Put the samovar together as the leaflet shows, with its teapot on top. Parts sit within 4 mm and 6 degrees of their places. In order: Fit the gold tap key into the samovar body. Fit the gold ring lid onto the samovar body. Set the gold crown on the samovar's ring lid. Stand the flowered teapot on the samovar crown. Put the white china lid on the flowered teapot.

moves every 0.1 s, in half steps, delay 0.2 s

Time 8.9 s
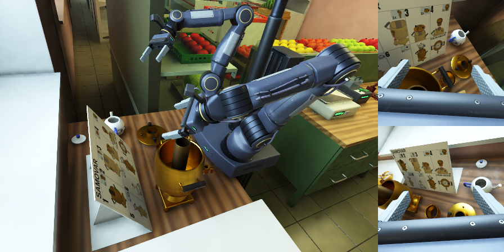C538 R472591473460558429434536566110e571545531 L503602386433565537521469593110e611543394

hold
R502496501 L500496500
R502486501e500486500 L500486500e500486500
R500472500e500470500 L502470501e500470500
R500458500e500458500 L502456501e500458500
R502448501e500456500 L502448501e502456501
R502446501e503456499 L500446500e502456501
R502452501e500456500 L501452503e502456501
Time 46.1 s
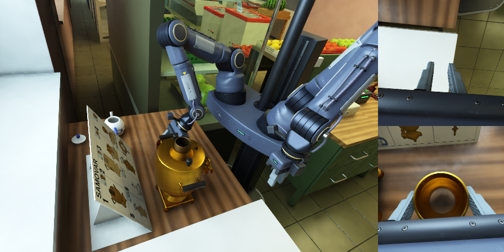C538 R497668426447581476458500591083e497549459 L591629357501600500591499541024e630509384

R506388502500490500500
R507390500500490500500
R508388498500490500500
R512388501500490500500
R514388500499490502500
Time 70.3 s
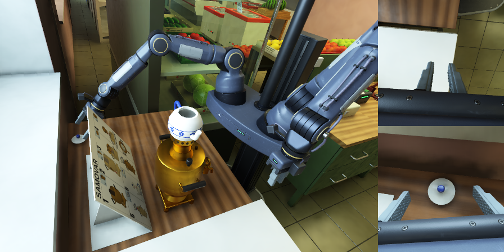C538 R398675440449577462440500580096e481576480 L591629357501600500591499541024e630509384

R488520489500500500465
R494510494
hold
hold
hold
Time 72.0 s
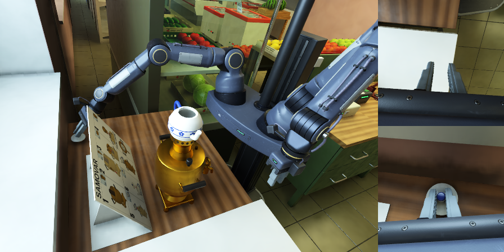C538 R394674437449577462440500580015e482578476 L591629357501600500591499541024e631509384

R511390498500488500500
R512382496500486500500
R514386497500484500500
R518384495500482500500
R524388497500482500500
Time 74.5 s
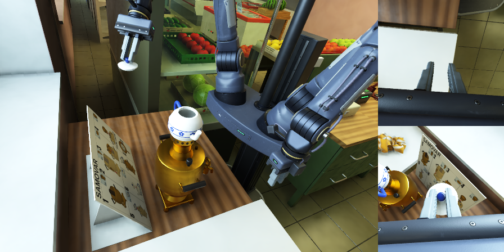C538 R469568410488577437402500518015e534507497 L591629357501600500591499541024e630509384

R603506443498482499500
R599508441498482499500
R599512438500480500500
R595516436500482500500
R589518439500484500500
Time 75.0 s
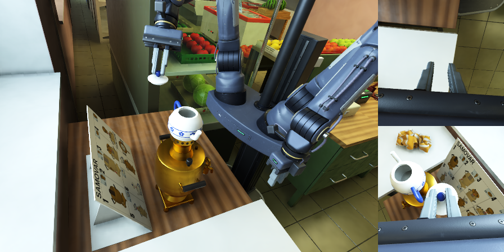C538 R495570395499577436400500502015e538505495 L591629357501600500591499541024e630509384

R578518444500484500500
R563514453500486500500
R543508468498492499500
R526504483498496499500
R511500495
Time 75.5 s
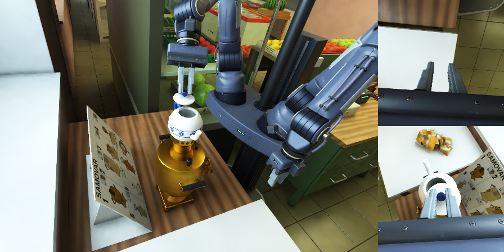C538 R513575381507577437401500490015e540506487 L591629357501600500591499541024e630509384

hold
R501498503
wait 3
R499500504
hold
R499498504
hold
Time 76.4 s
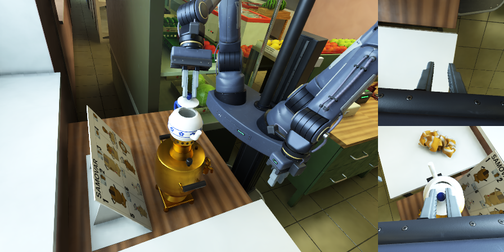C538 R514575380507577436401500489015e540506486 L591629357501600500591499541024e630509384

hold
R502504489
R503512478
R502518475
R503516485
R502516497
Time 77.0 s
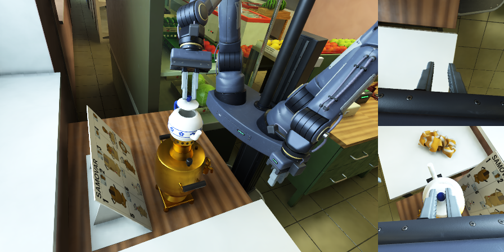C538 R514577377507577436401500489015e539507482 L591629357501600500591499541024e630509384

R502518501
R501512503
hold
hold
R501500503500500500526
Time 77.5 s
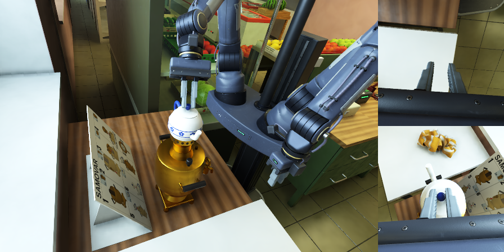C538 R515581375508577436401501489015e538507480 L591629357501600500591499541024e630509384

hold
hold
hold
hold
hold
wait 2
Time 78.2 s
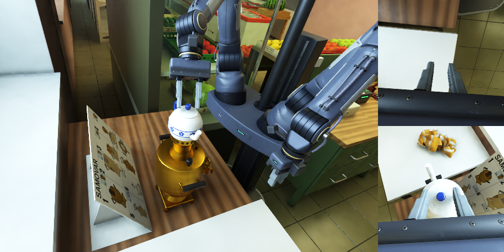C538 R515581375508577436401501489041e538507480 L591629357501600500591499541024e630509384

R500490507
R498478518
R497462529
R497448541
R497430544
R497410541
R499404533
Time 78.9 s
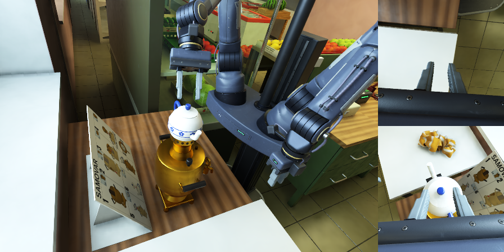C538 R514572381507577436401500489041e541505489 L591629357501600500591499541024e630509384

R499404531
R498420525
R498442518
R501464510
R503484507
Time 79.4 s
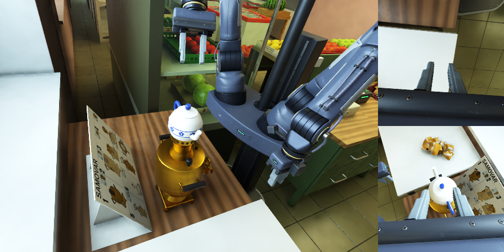C538 R513550389507577436401500489041e543504497 L591629357501600500591499541024e630509384

hold
hold
hold
hold
hold
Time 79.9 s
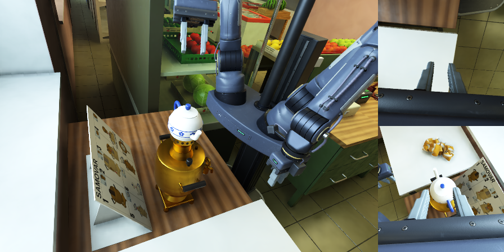C538 R513547390508577436401501489041e543504498 L591629357501600500591499541024e630509384

hold
hold
hold
R501498503
hold
